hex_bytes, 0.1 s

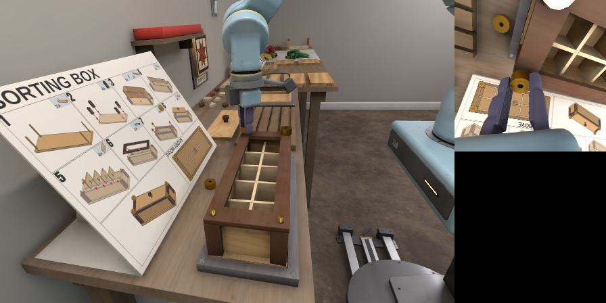R 32 209 520, -1 100 0, 32 0 -95, 22. Base. Camera 297, -3 46 89, 100 7 0

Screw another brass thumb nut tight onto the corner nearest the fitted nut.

7E77FE8017E67F5AB5FF4800800800
